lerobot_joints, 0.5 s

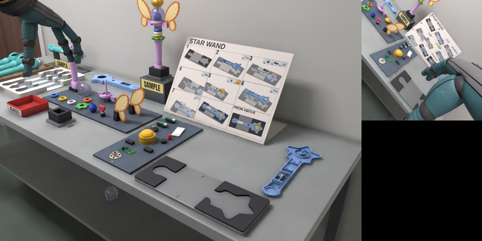R joints -28 -31 -95 95 4 68 -72, 182 -368 360, 0 0 -100, 100 0 0, 81, tips 13 -10 103, 18 89 104, 3 90 105. Torso joints 573. Base. Camera -209 -858 527, 78 46 -43, 51 -86 0
{"j1.pos": -28.5, "j2.pos": -31.3, "j3.pos": -95.3, "j4.pos": 95.5, "j5.pos": 3.9, "j6.pos": 68.1, "j7.pos": -72.5, "grip.pos": 100, "thumb_x.pos": 12.6, "thumb_y.pos": -10.3, "thumb_z.pos": 103.3, "index_x.pos": 17.8, "index_y.pos": 89.0, "index_z.pos": 104.3, "middle_x.pos": 3.4, "middle_y.pos": 89.6, "middle_z.pos": 105.3, "t1.pos": 573.4, "forward.pos": 0.0, "left.pos": 0.0, "turn_left.pos": 0.0}

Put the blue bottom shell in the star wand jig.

{"j1.pos": -28.5, "j2.pos": -31.4, "j3.pos": -95.3, "j4.pos": 95.4, "j5.pos": 3.9, "j6.pos": 68.2, "j7.pos": -72.5, "grip.pos": 100, "thumb_x.pos": 12.6, "thumb_y.pos": -10.3, "thumb_z.pos": 103.3, "index_x.pos": 17.8, "index_y.pos": 89.0, "index_z.pos": 104.3, "middle_x.pos": 3.4, "middle_y.pos": 89.6, "middle_z.pos": 105.3, "t1.pos": 573.4, "forward.pos": 67.4, "left.pos": -92.1, "turn_left.pos": -2.6}
